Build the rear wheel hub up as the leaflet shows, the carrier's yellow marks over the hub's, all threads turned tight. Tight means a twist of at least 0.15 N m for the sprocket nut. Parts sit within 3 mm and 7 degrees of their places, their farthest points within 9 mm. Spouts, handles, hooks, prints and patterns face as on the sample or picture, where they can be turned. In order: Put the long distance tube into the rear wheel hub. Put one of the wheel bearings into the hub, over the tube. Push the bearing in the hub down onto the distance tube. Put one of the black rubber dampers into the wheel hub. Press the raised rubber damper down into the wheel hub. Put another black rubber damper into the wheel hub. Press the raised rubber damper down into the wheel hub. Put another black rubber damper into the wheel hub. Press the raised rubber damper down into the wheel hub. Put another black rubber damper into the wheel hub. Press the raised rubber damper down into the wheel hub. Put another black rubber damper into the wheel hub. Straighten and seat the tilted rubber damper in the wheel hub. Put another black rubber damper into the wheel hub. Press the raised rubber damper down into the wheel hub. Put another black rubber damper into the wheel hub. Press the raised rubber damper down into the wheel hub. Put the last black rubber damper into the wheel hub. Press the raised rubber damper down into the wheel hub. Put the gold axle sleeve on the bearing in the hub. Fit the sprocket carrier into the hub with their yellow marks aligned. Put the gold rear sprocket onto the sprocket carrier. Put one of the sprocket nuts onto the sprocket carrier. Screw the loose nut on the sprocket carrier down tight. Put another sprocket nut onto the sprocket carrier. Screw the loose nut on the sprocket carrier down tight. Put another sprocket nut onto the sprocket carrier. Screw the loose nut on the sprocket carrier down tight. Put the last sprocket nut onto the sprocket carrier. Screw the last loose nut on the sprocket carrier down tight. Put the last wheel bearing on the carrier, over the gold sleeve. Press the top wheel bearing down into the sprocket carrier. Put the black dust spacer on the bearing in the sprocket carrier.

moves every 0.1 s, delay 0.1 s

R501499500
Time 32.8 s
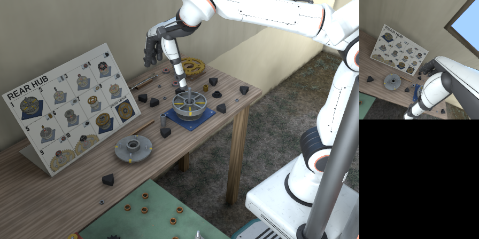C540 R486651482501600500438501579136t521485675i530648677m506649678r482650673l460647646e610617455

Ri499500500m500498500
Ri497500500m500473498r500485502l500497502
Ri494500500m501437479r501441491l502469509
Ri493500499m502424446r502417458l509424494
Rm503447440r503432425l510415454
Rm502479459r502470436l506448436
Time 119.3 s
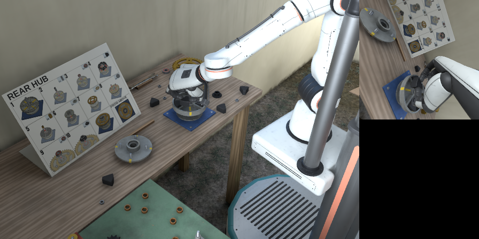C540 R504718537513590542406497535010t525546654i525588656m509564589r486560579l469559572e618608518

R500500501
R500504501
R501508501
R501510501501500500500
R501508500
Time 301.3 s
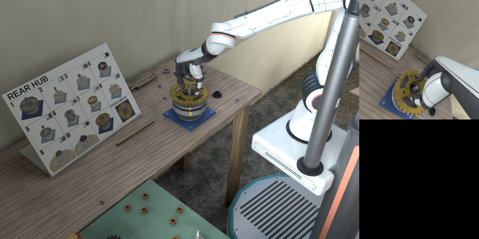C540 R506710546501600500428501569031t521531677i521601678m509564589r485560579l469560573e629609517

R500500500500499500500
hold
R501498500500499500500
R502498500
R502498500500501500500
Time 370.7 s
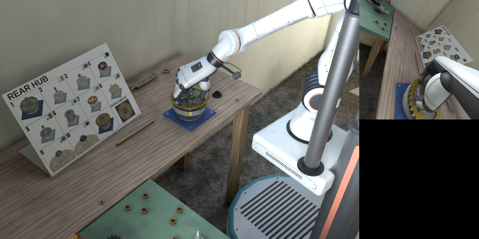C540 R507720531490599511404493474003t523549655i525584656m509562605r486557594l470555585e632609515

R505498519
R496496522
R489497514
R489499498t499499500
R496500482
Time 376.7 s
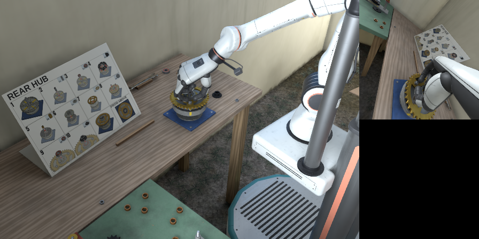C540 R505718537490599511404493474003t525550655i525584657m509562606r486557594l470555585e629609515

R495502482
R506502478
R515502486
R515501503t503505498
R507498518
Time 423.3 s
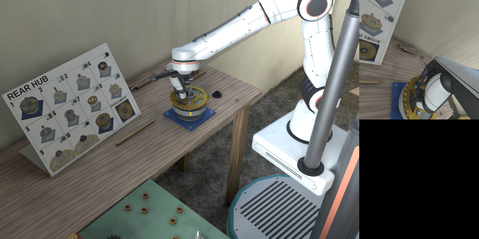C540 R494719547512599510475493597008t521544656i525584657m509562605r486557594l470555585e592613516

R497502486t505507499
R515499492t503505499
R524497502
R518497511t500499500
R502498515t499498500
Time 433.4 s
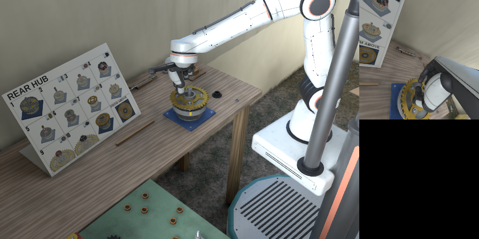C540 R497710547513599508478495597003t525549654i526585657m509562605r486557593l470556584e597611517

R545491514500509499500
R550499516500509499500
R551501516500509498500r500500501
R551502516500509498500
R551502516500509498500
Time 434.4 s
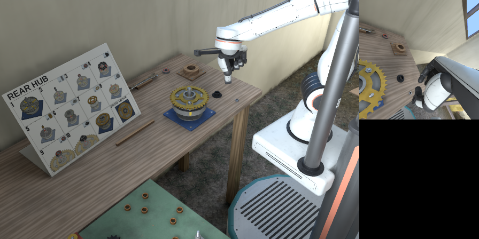C540 R550712563516599502512496599004t525548654i526585657m509562605r486557594l470556584e635609516

R530535510501509498500
R521536506501508498500
R513533504500506499500
R506526502500504499500
R503520501500504499500
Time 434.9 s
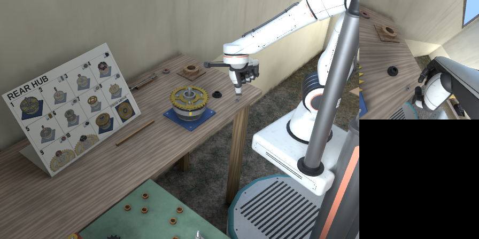C540 R560730567518598500525495597004t525548654i526585657m509562605r486557594l470556584e628608517

R501511501
hold
hold
hold
hold
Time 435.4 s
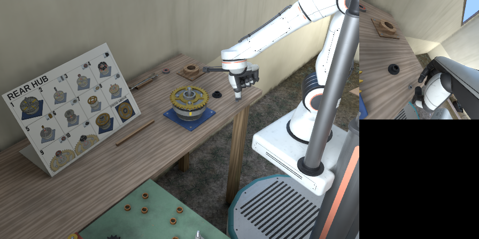C540 R560733567519598500527495596004t525548654i526585657m509562605r486557594l470556584e625608517

R498507501
R495513502
R493516502
R494515501
R497512501
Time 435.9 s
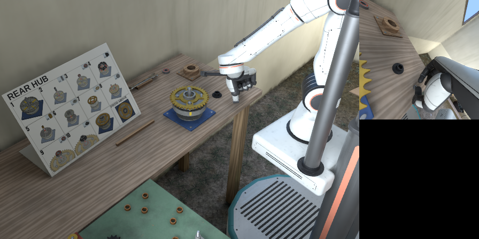C540 R558740567519598500527495596004t525548654i526585657m509562605r486557594l470556584e617608519

R499509501
hold
R501501500
hold
Rt500503501i500497500
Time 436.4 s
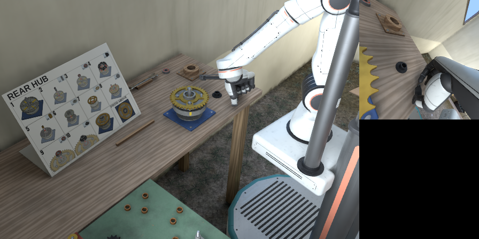C540 R557742567519598500527495596004t525548654i526585657m509562605r486557594l470556584e615608519

Rt500505501i500495500
Rt500505500i500495500
Rt500504500i501494500
Rt500499500i500498500
Rt500501498i500498498m500500499r500500499
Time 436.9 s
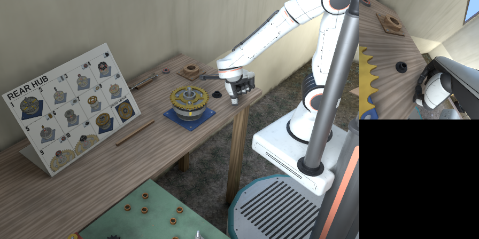C540 R557742567519598500527495596000t524552656i526581658m509561605r486557594l470556584e615608519

Rt501504497i501496497m500500496r500500496l500500497
Rt501506497i501495497m500499495l501500496
Rm500500495r500500496l501501496
Ri501494497m500500495r500500496l501501496
Rm500500496r500500496
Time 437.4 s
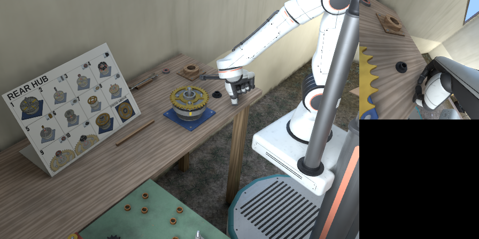C540 R557742567519598500527495596000t525552655i526580657m509561599r486557588l470557579e615608519

Rm500500496r499501496l500501497
Rm500500496r499501496l500501497
R500498500t501507497m500500496r500501496l500501497
R497491498500498500500m500501496r500501496l500501497
R492483495500496500500
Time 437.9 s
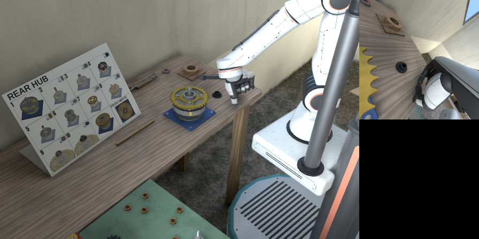C540 R557741567519598500526495596000t525552655i526580657m509562592r486558582l469558574e616608519

R482477490500494500500m500502498r499502498l500501498
R473474485500491500500
R467472482500488500500
R466472480500488500500m500501499r500502499
R464472479499488500500
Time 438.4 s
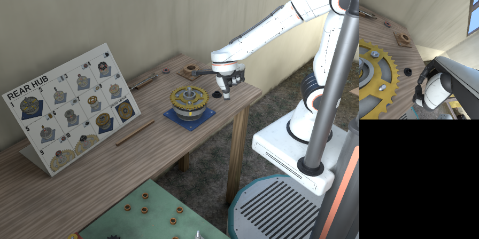C540 R542726559518598505508494599000t525552655i526580657m509564590r486560580l469559572e619608518

R464472480499488500500
R466474481499488500500
R469478482499490501500
R472482484499493501500
R476486487499495501500
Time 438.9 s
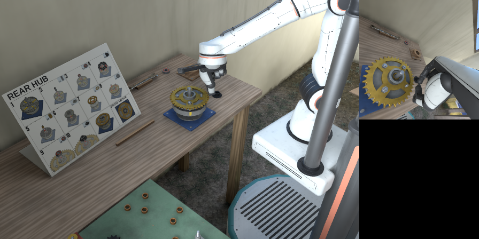C540 R523713548518598508489494599000t525552655i526580657m509564589r486561580l469559572e615608518

R483495491
R489502494499499500500
R495503497
hold
hold
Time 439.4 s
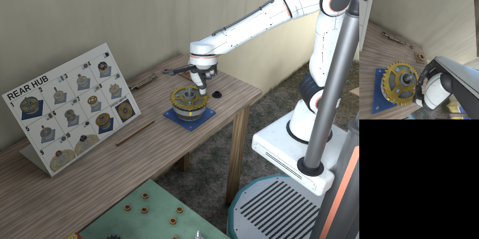C540 R518713545518598507487495599000t525552655i526580657m509564589r486561580l469559572e611609517

R501502501
R501506501500500501500
R501507501
R501506501
R500505501
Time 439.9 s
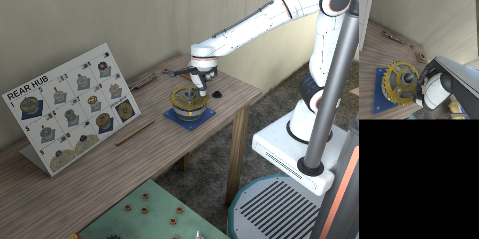C540 R518716545517598507487495599000t525552655i526580657m509564589r486561580l469559572e610609517

R501504501
R501502500
hold
R501500499
R502500500
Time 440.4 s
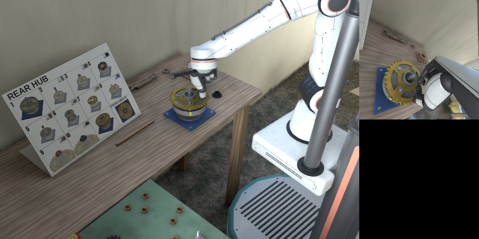C540 R518717545517598507487495599000t525552655i526580657m509564589r486561580l469559572e609609517

hold
R502499502
R501500502
hold
R500500501
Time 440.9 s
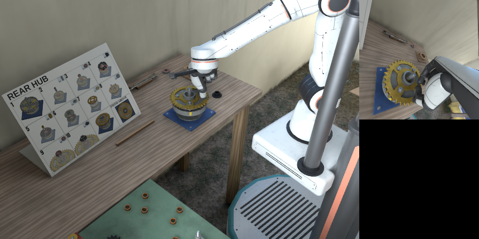C540 R518717545517598507487495599000t525552655i526580657m509564589r486561580l469559572e609609517

R499500500
R500500500
R501500499
R502501500
hold
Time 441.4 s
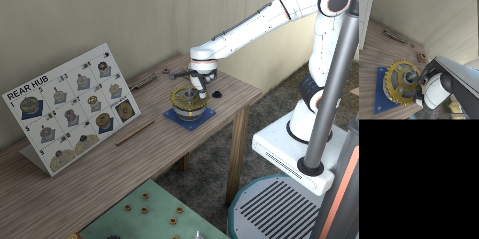C540 R518718545517598507487495599000t525552655i526580657m509564589r486561580l469559572e609609517

R501501501
R501500501
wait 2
Rt500503499i500497499
Rt500501500i500499500
Rt500499500i500501500
Rt500498500i500502500
Rt500497500i500503500
Rt500498500i500503500m500498505r500499502l500499502
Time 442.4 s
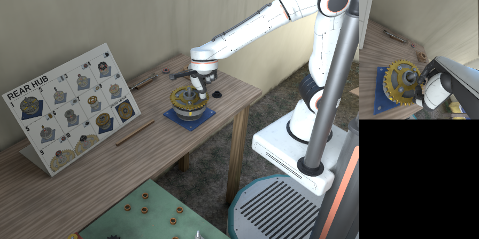C540 R518718545517598507487495599001t525551655i526581657m509564589r486561580l469559572e609609517

Rm500499508r500499505l501497508
Ri499501500m500499508r500498505l500498505
R504500500500500503500m500500509r500497509l501497505
R509502500500500507500t500501500m500499507r500498507l501498504
R513502500499499511500m500499505r500499507
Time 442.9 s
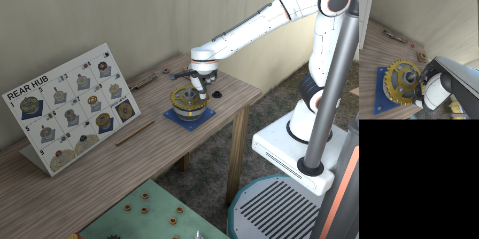C540 R518718545515599507487495599004t525549655i525584657m509562599r486558586l469556579e610609517

R513502500499499512500m499500503r500500503l501500503
R510502501500500509500r500500502
R505501500500500504500l500501502
R501500500m500500501
hold
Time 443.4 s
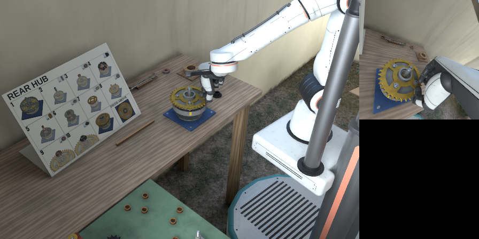C540 R522720545499600507487493599002t525549655i525584657m509562604r486557593l470555584e623608518

hold
R500499505
R498499508
R487499505
R478499499i501500500l501500500
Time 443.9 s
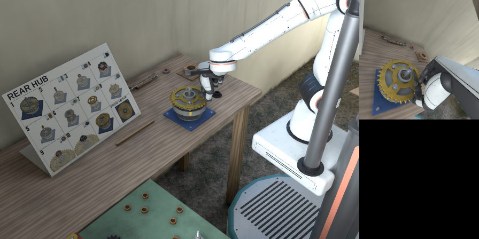C540 R521720547500600507487493599002t525549655i525584657m509561605r486557593l469556584e622608518

R482499493t502502499
R496501490t502504498
R515500494t500501499i499500499
R524499501i499499499
R518498509
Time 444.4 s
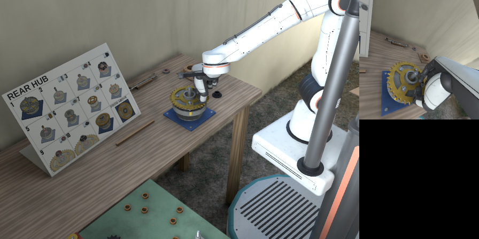C540 R517720544500600507487493599003t524550654i526585657m509562605r486557593l470556584e618608518

R504498512500500500500
R487498508
R478499501
R483499492
R496501488t504504500
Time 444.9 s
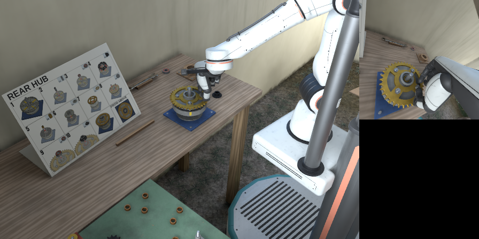C540 R516719546499600507486493599005t522546655i525585657m509562605r486557593l470556584e617608518

R514501492
R524499500
R519499510
R505498515
R487498510
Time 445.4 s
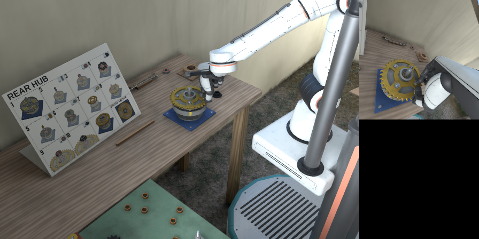C540 R522719547499600507486493599002t525549655i525585657m509562605r486557593l470556584e623608518

R477499501
R482499491t502503499
R495501486t504506498
R514501491t501502499
R524499500i501499500
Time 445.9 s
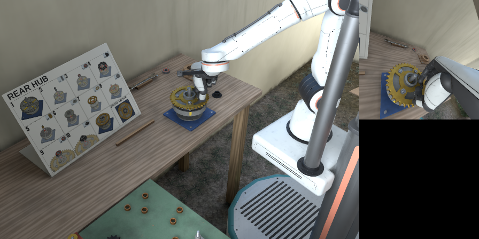C540 R516719544500600507486493599002t524550655i525585657m509562605r486557593l470556584e618608518

R520499510
R505498515i500498499
R487499511
R477500501
R481499491
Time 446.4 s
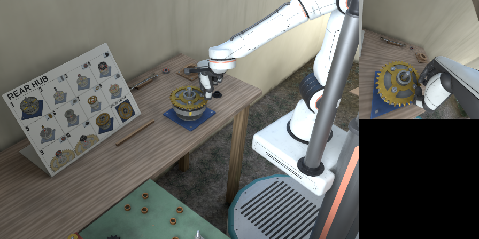C540 R519719548500600506487494599007t520545656i526584656m509562605r486557593l470556584e619608518

R496501486t505506498
R514501491t502503499
R524499500t500501500
R520500510t499499500
R505499515i500498500
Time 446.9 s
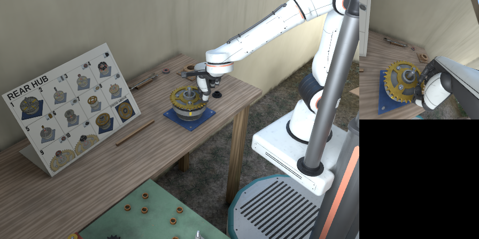C540 R522719545499600507486493599002t525550655i525585656m509562605r486557593l470556584e623608518

R486499510i500499500
R477499501
R482499491t504504499
R497501486t504507499
R514501491t501503499
